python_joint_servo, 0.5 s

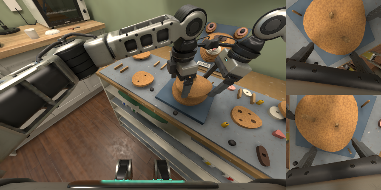R joints 111 69 -105 113 105 -82 -35, 402 -269 84, 4 19 -98, 98 -22 0, 99. L joints 86 -7 -75 78 83 -93 1, 399 -145 85, 2 -18 -98, -99 -13 0, 105. Torso joints 345. Base. Head 0 50. Camera 117 0 354, 64 0 -77, 0 -100 0
right.servo_j([1.933, 1.199, -1.829, 1.970, 1.832, -1.431, -0.604])
right.gripper.move(0.099)
left.servo_j([1.502, -0.115, -1.316, 1.365, 1.446, -1.627, 0.018])
left.gripper.move(0.105)
torso.move(0.345)
base.move(0.000, 0.000, 0.000)
head.move(0.001, 0.872)

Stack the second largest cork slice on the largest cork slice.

right.servo_j([1.901, 1.199, -1.905, 1.989, 1.796, -1.326, -0.624])
right.gripper.move(0.098)
left.servo_j([1.439, -0.108, -1.357, 1.380, 1.396, -1.559, 0.005])
left.gripper.move(0.104)
torso.move(0.344)
